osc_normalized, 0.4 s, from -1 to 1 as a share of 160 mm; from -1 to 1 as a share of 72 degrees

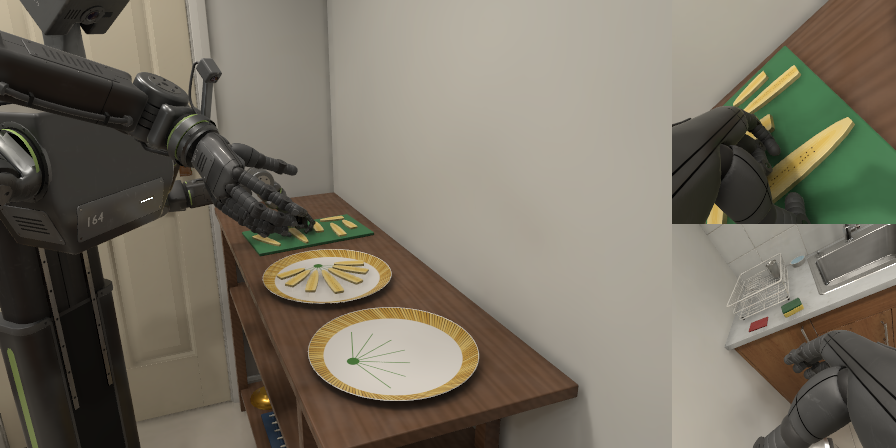R 532 -126 1205, 73 53 -43, 47 -85 -25, 81, tips 13 -10 103, 18 89 104, 3 90 105, -11 90 102, -24 88 86. L 108 616 829, 0 0 -100, -63 -78 0, 25, tips 13 -14 90, 13 -65 91, 5 -37 62, -8 -33 56, -18 -33 50. Base. Camera 851 -660 1379, -41 85 -33, 90 43 -3

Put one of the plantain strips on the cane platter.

[0.000, 0.000, 0.000, 0.000, 0.000, 0.000, -1.00, 0.000, 0.000, 0.000, 0.000, 0.000, 0.000, 0.000, 0.000, 0.000, 0.000, 0.000, 0.000, 0.000, 0.000, 0.000, 0.003, 0.003, -0.009, -0.001, 0.007, 0.000, 0.56, 0.000, 0.000, 0.000, 0.003, 0.022, 0.007, 0.000, 0.000, 0.000, 0.000, 0.000, 0.000, 0.000, 0.000, 0.000, 0.000, 0.000, 0.000]
